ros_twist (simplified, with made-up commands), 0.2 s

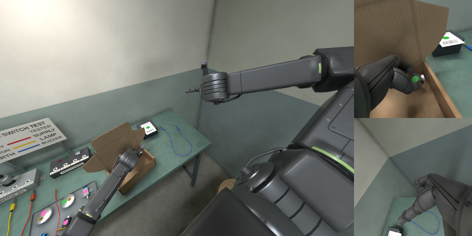R 441 -411 1261, 88 3 -47, -12 -95 -29, 81, tips 13 -10 103, 18 89 104, 3 90 105, -11 90 102, -24 88 86. L 576 -117 892, 12 -44 -89, -96 -27 0, 9, tips 16 -24 104, 15 -52 106, 5 -38 53, -9 -35 47, -18 -35 43. Base. Camera 120 -55 1503, 61 -47 -64, -61 -79 0

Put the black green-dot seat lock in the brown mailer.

right_twist: {linear: {x: 0.000, y: 0.000, z: 0.000}, angular: {x: 0.00, y: 0.00, z: 0.00}}
right_gripper: {position: 0.081}
right_thumb: {thumb_x: 0.000, thumb_y: 0.000, thumb_z: 0.000}
right_index: {index_x: 0.000, index_y: 0.000, index_z: 0.000}
right_middle: {middle_x: 0.000, middle_y: 0.000, middle_z: 0.000}
right_ring: {ring_x: 0.000, ring_y: 0.000, ring_z: 0.000}
right_little: {little_x: 0.000, little_y: 0.000, little_z: 0.000}
left_twist: {linear: {x: -0.001, y: 0.000, z: -0.124}, angular: {x: 0.00, y: 0.00, z: 0.00}}
left_gripper: {position: 0.000}
left_thumb: {thumb_x: 0.000, thumb_y: 0.000, thumb_z: 0.000}
left_index: {index_x: 0.000, index_y: 0.000, index_z: 0.000}
left_middle: {middle_x: 0.000, middle_y: 0.000, middle_z: 0.000}
left_ring: {ring_x: 0.000, ring_y: 0.000, ring_z: 0.000}
left_little: {little_x: 0.000, little_y: 0.000, little_z: 0.000}
cmd_vel: {linear: {x: 0.000, y: 0.000}, angular: {z: 0.00}}
